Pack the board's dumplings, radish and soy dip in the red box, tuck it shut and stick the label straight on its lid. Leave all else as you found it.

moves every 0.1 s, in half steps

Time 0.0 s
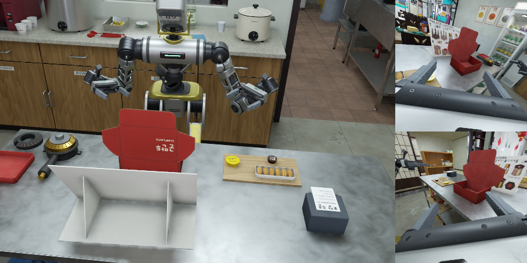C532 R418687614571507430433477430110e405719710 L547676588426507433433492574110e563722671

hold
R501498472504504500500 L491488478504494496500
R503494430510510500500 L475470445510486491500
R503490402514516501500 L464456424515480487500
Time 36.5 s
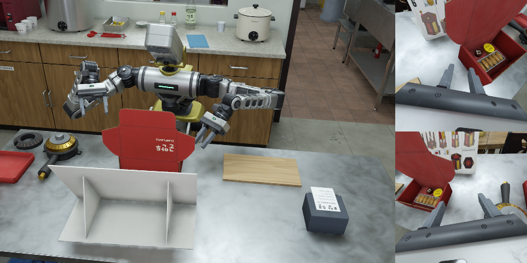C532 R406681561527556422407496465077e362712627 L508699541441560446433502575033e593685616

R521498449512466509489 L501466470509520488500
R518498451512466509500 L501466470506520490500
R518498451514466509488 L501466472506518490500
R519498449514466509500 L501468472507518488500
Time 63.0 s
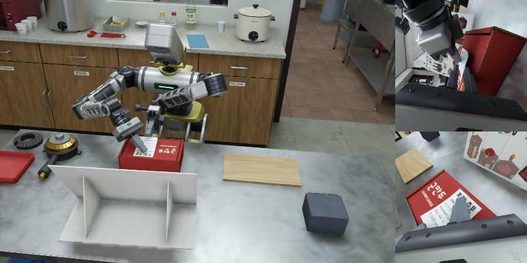C532 R457704535564561452440499420000e379702609 L457701555486521403501598521013e524655584

L501494520e487480511
L503492528e481472517
R498506500 L507488530e485462523
R498496500 L521470521502502502500e520450531
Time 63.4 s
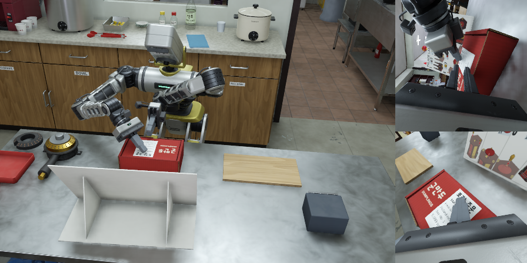C532 R457704535564561452440500420000e379702609 L458700560486521403501598521013e521649587

R498486506 L542450506506504502500e571454532
R504484534 L561442483510506504500e619470530
R505492560 L570444467510508506500
R502512546 L574446460512508507500
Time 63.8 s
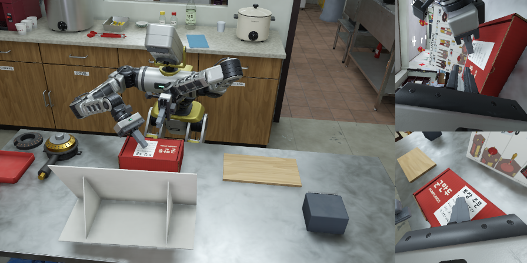C532 R458702541563562453440500420000e376701611 L470688558481526405499596527013e543642594

R501524516 L574448458514508507514
R500520500 L574454456517512511500
R500506500 L574462458521516513518
R500494500 L570472459525516513500
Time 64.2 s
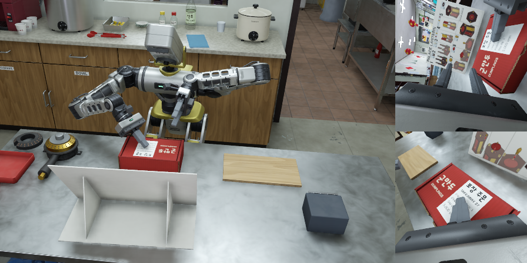C532 R458705544563561452440499420000e374703612 L486678549470536412495592539045e574652606

R500484504 L562478461525518513517e575552554
R502482534 L558480465525520515500
R505492560 L558480467527518515518
R504512546 L558482467527518515500
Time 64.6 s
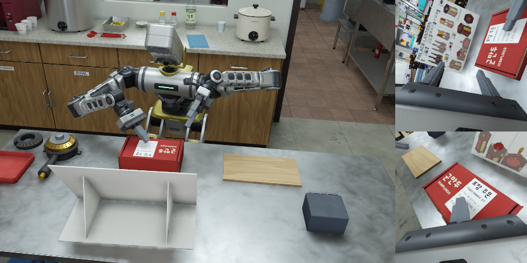C532 R459702550563561453440500420000e372702614 L499673541454548425492581558080e587662615

R501528516 L554484471523518515500
R500522500 L533490482516512509500
R498502500 L510496494
R498482500
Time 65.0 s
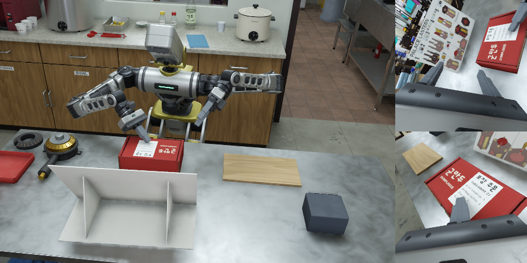C532 R459705553563561452440500420000e371704615 L506671537445553436492573568080e589666616

R494456500500502500513
R462444508498512498500
R425452518498522498521
R407456523496526498500
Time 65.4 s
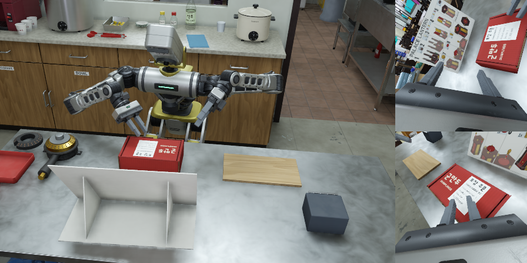C532 R450695554559560447433500425027e366699618 L506671537445553436492573568080e589666616

R405458523496526498513
R405458521496526498500
R405458521496526498514
R405458523498526498500
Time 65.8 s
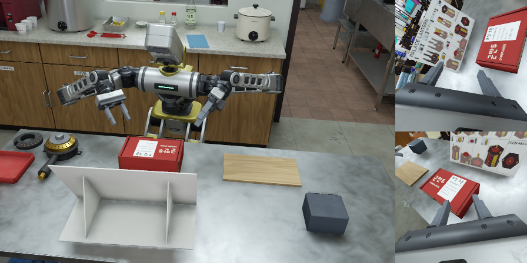C532 R430686560549557434420499440054e355696631 L506671537445553436492573568080e589666616

R405458523498526498513
R405456523496526498500
R405458525496526498513
R405458523496526496500
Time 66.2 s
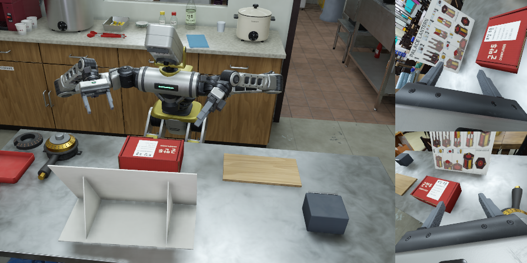C532 R409677565536555424410499457080e348692645 L506671537445553436492573568080e589666616

R411460522496524498500
R445474513498514500500
R482492505
hold
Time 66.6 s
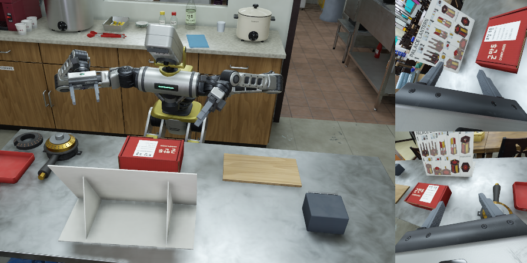C532 R396671568528553420406500467080e345690653 L506671537445553436492573568080e589666616

hold
hold
hold
hold
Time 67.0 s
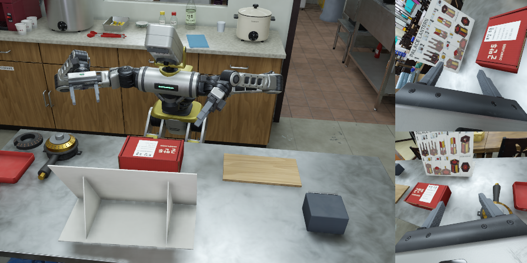C532 R396671568528553420406500467080e345690653 L506671537445553436492573568080e589666616

hold
hold
hold
hold
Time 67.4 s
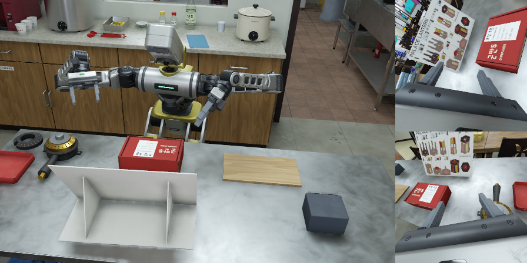C532 R396671568528553420406499467080e345690653 L506671537445553436492573568080e589666616

done
